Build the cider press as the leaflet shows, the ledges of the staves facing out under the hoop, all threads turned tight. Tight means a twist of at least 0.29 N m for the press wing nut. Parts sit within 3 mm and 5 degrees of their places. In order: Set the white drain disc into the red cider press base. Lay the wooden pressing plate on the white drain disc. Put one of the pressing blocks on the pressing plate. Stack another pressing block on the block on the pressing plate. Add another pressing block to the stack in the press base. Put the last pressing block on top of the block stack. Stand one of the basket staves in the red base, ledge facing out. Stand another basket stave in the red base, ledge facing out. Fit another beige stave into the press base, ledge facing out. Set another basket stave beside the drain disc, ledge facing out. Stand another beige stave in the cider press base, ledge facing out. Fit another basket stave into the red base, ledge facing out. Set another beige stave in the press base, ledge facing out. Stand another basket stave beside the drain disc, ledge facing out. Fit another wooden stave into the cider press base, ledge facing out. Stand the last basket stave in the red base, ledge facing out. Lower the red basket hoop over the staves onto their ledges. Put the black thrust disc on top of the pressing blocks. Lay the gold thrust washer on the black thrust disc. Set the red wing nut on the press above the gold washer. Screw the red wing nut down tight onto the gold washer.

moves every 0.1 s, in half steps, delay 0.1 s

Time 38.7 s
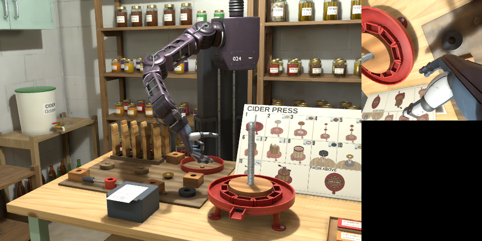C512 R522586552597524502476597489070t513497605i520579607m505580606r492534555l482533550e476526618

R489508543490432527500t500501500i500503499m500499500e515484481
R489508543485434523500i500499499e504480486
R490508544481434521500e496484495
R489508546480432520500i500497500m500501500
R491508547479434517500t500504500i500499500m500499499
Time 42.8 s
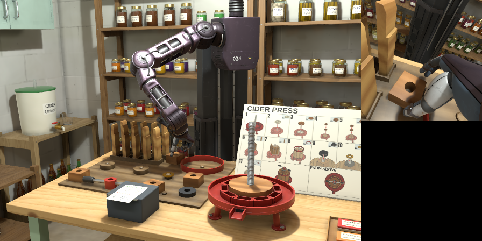C512 R494613633473594521561499580068t513499604i520580606m505580605r492534555l482533550e462524632

R502526501e511512490
hold
hold
R502500501
Rt500505500i500496500m500495500
hold
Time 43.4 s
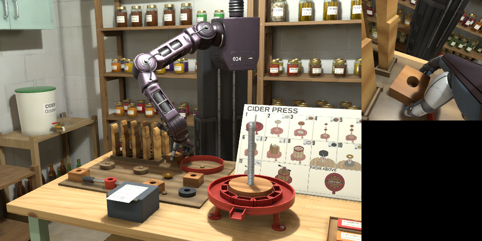C512 R494618633473594521561499580068t513499604i520580606m505580605r492534555l482533550e464526631

Rt500505500i500496500m500495500
Rt500505500i500496500m500495500
Rt500505500i500496500m500495500
Rt500505500i500496500m500495500
Rt500499500i500496500m500501500
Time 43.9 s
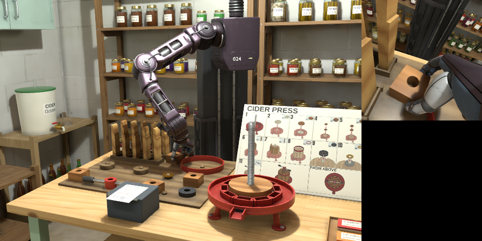C512 R494618633473594521561499580055t513506605i520573606m505572605r492534555l482533550e464526631

Rt499500500i500501500m500499500
Rt501515499i500494500m500493499r500500499
Rt502531495i499487499m500485497r500500497l501500498
Rt503540489i499480497m500481495
Rm499480495
Rt503539488i499479496m499479494r500500498l501500498
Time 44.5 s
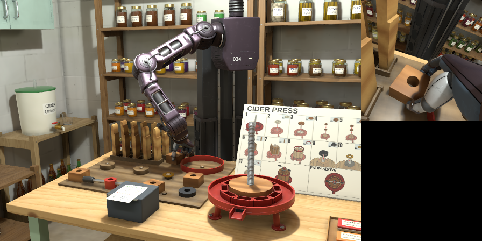C512 R494618633473594521561499580050t513509605i520571605m506571605r492534553l482533548e464526631

Rr500500498
R502490501r500500498l500500498
R502474501
R502464501t504539488r500500498l500500498
R502462501
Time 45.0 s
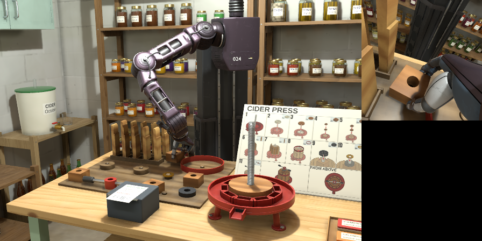C512 R494616633473594521561500580050t512509605i520571605m505571605r492534551l482533546e463525631

R502472501
Rr500501498l500501499
R503496499
hold
hold
hold
